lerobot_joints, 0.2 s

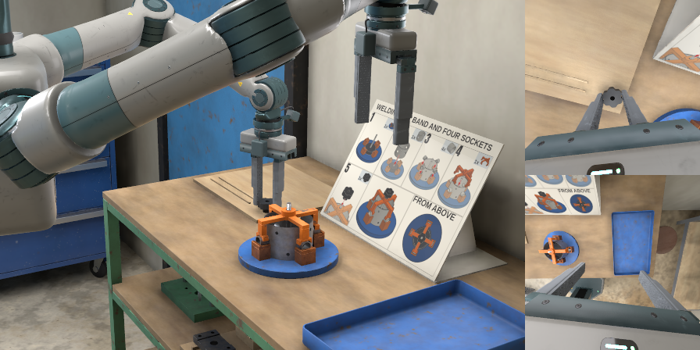R joints 127 41 -112 81 -64 98 -143, 642 -318 363, 0 0 -100, 0 -100 0, 128. L joints 104 34 -124 92 -78 64 86, 650 236 33, -1 0 -100, 56 -83 0, 44. Torso joints 712. Camera -34 -1571 751, 33 89 -32, 94 -35 0
{"right_j1.pos": 126.8, "right_j2.pos": 40.6, "right_j3.pos": -111.6, "right_j4.pos": 81.2, "right_j5.pos": -63.7, "right_j6.pos": 97.7, "right_j7.pos": -142.9, "right_grip.pos": 100, "left_j1.pos": 103.6, "left_j2.pos": 34.2, "left_j3.pos": -123.8, "left_j4.pos": 92.2, "left_j5.pos": -78.3, "left_j6.pos": 64.0, "left_j7.pos": 85.9, "left_grip.pos": 34, "t1.pos": 712.0}

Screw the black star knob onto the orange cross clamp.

{"right_j1.pos": 126.8, "right_j2.pos": 40.6, "right_j3.pos": -111.6, "right_j4.pos": 81.3, "right_j5.pos": -63.7, "right_j6.pos": 97.7, "right_j7.pos": -142.8, "right_grip.pos": 100, "left_j1.pos": 105.5, "left_j2.pos": 34.3, "left_j3.pos": -123.6, "left_j4.pos": 93.2, "left_j5.pos": -77.6, "left_j6.pos": 65.3, "left_j7.pos": 88.4, "left_grip.pos": 26, "t1.pos": 712.0}
